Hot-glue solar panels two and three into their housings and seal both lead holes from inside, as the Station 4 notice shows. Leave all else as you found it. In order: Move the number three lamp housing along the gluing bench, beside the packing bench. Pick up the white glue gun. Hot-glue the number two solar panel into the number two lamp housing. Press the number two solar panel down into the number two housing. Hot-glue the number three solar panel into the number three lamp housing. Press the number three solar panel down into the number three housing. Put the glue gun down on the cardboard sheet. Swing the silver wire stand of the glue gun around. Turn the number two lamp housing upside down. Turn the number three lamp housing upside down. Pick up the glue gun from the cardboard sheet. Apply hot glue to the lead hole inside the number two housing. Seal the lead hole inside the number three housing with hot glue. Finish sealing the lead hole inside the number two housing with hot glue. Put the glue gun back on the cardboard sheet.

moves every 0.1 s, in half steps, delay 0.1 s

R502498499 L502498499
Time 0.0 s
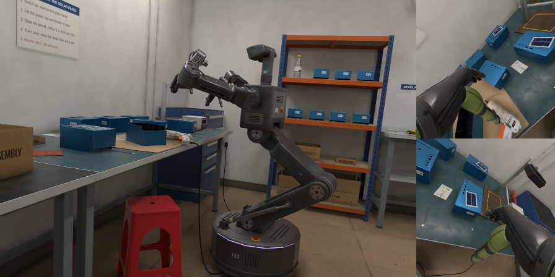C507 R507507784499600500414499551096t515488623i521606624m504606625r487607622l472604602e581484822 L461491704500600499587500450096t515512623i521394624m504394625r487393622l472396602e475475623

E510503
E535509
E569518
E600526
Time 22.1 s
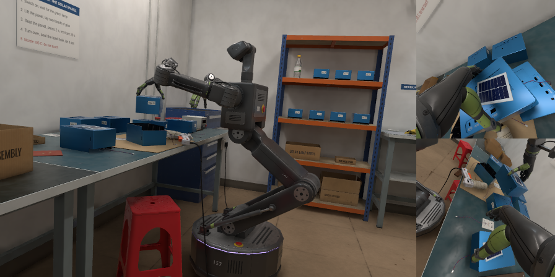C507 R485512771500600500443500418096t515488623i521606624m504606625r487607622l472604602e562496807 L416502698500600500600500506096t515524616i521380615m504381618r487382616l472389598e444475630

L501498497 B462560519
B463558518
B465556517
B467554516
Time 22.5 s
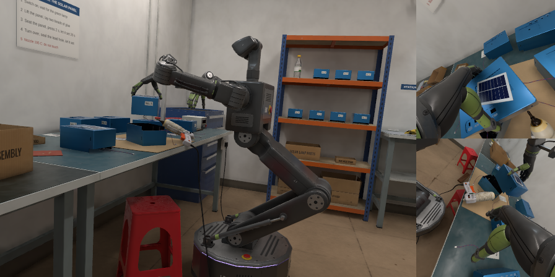C507 R483512737500600500448500415096t515488623i521606624m504606625r487607622l472604602e559496777 L419503660500600500599500511096t515524616i521380615m504381618r487382616l472389598e451475594

B469550515
B471547514
B474542513
B477538511
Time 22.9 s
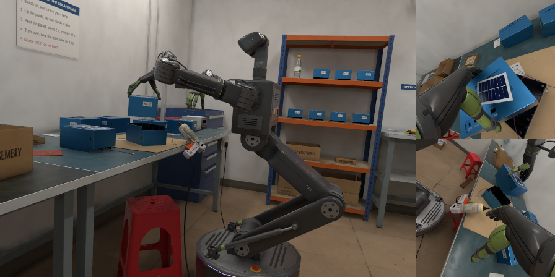C507 R484512709500600500451500413096t515488623i521606624m504606625r487607622l472604602e557496752 L422503629500600500599500516096t515524616i521380615m504381618r487382616l472389598e458475564

B480532510
B483527508
B487521506
B491516504
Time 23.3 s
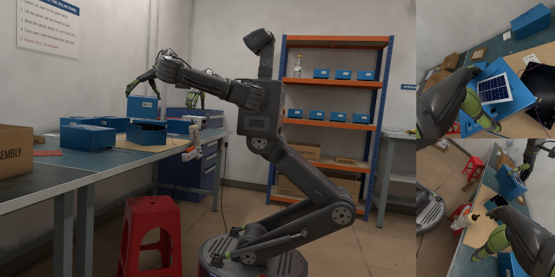C507 R484512691500600500454500411096t515488623i521606624m504606625r487607622l472604602e557496735 L426503610500600500598500518096t515524616i521380615m504381618r487382616l472389598e464475544

B494509503
B498505502
B502510503
B505523507
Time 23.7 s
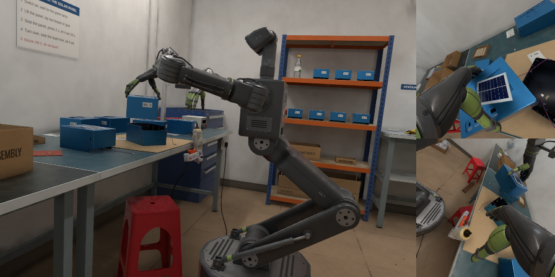C507 R485512687500600500455500411096t515488623i521606624m504606625r487607622l472604602e557496729 L427502605500600500598500519096t515524616i521380615m504382618r487382616l472389598e465475538

B506538511
B508550515
B509557517
B509557517
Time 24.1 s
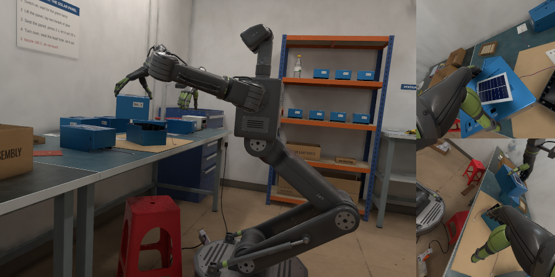C507 R474512668500600500458500409096t515488623i521606624m504606625r487607622l472604602e546496716 L418503584500600500597500523096t515524616i521380615m504382618r487382616l472389598e461475521

B508550514
B507539511
B505524507
B502510503
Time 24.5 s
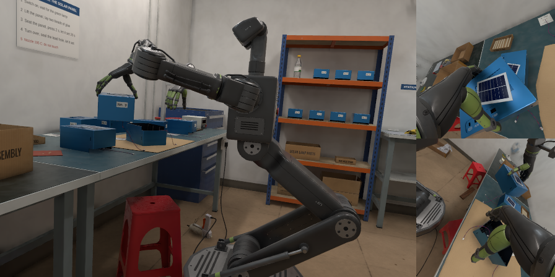C507 R462512645500600500462500408096t515488623i521606624m504606625r487607622l472604602e532496695 L410503559500600500596500526096t515524616i521380615m504382618r487382616l472389598e454475497

hold
hold
hold
hold
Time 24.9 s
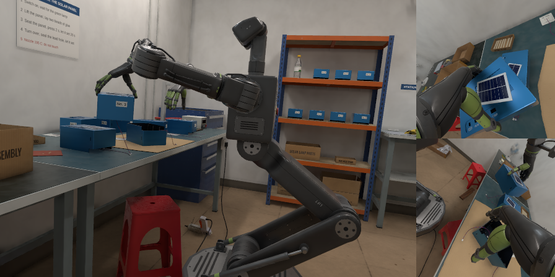C507 R462512646500600500462500408096t515488623i521606624m504606625r487607622l472604602e531496693 L410502560500600499596501526096t515524616i521380615m504382618r487382616l472389598e454475495

hold
hold
hold
hold
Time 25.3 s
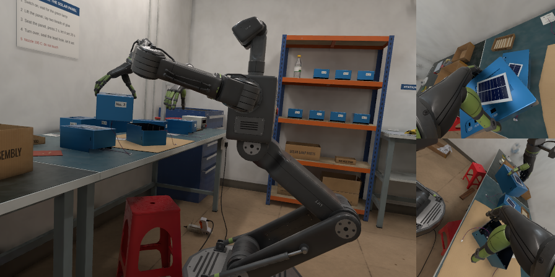C507 R461512645500600500462500408096t515488623i521606624m504606625r487607622l472604602e530496693 L410503559500600500596500527096t515524616i521380615m504382618r487382616l472389598e454475495

hold
hold
hold
hold
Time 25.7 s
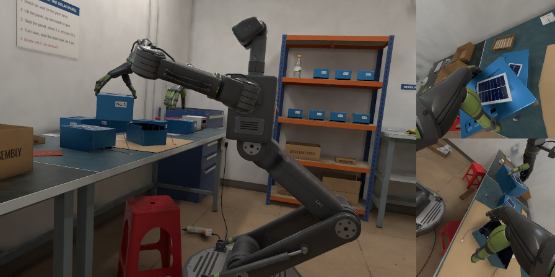C507 R461512645500600500462500408096t515488623i521606624m504606625r487607622l472604602e530496693 L410503559500600500596500527096t515524616i521380615m504382618r487382616l472389598e454475495

hold
hold
hold
hold
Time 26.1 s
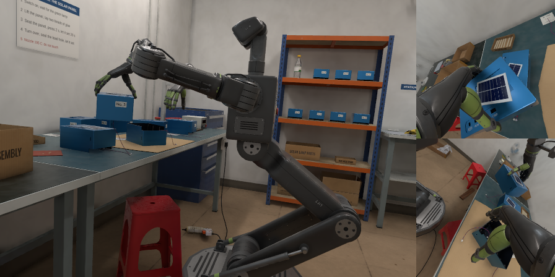C507 R461512645500600500462500408096t515488623i521606624m504606625r487607622l472604602e530496693 L410503559500600500596500527096t515524616i521380615m504382618r487382616l472389598e454475495

hold
hold
hold
hold
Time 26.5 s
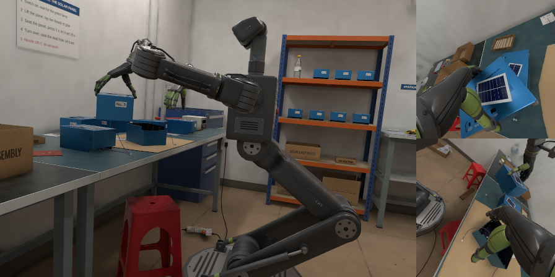C507 R461512645500600500462500408096t515488623i521606624m504606625r487607622l472604602e530496693 L410503559500600500596500527096t515524616i521380615m504382618r487382616l472389598e454475495

hold
hold
hold
hold
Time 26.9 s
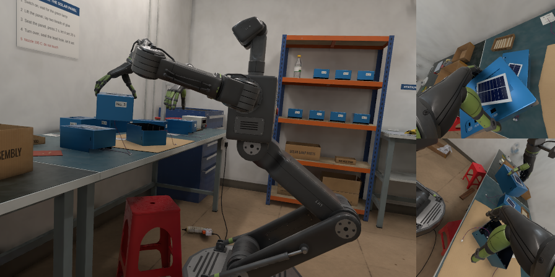C507 R461512645500600500462500408096t515488623i521606624m504606625r487607622l472604602e530496693 L410503559500600500596500527096t515524616i521380615m504382618r487382616l472389598e454475495

hold
hold
hold
hold
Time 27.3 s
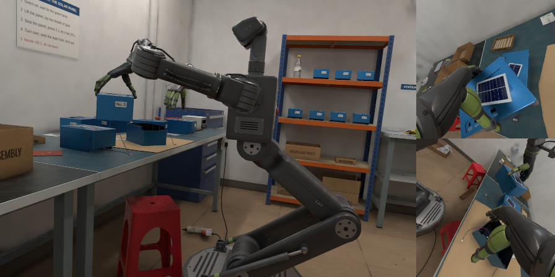C507 R461512645500600500462500408096t515488623i521606624m504606625r487607622l472604602e530496693 L410503559500600500596500527096t515524616i521380615m504382618r487382616l472389598e454475495

hold
hold
hold
L503498485500510500500
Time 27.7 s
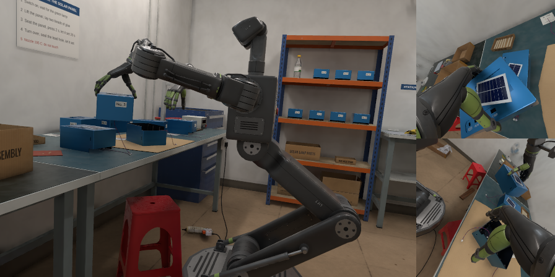C507 R461512645500600500462500408096t515488623i521606624m504606625r487607622l472604602e530496693 L410503559500600500596500527096t515524616i521380615m504382618r487382616l472389598e454475495

L504498472500520500500
L504498460500526500500
L505498458500530500500
L505500456500534500500
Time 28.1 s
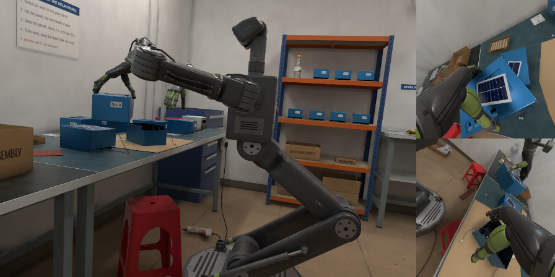C507 R461512645500600500462500408096t515488623i521606624m504606625r487607622l472604602e530496693 L410503553500600499599500512096t515524616i521380615m504382618r487382616l472389598e455476488

L505500456502534500500
L505498456502534500500
L505498456500532500500
L505498456500532500500
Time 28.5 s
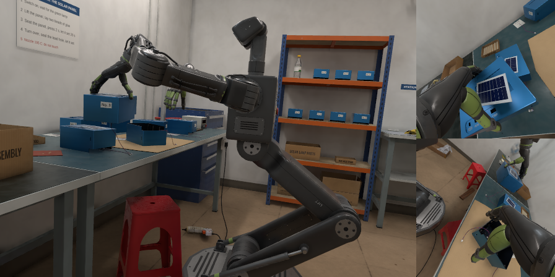C507 R461512645500600500462500408096t515488623i521606624m504606625r487607622l472604602e530496693 L411503544500600500599500486096t515524616i521380615m504382618r487382616l472389598e459480474

L505500456500532500500
L505500456500532502500
L505500456500534500500
L505500456500534500500
